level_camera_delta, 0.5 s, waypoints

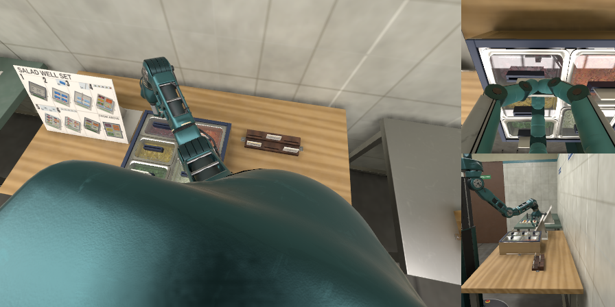R -258 639 464, -1 100 -5, 76 -2 -65, 2, tips 0 -8 151, 6 4 151, -11 6 152. Base. Camera 846, 0 91 41, 100 0 0

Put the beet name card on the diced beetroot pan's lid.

R471522488500500500498t500506497i492495495m512494493 B500500500
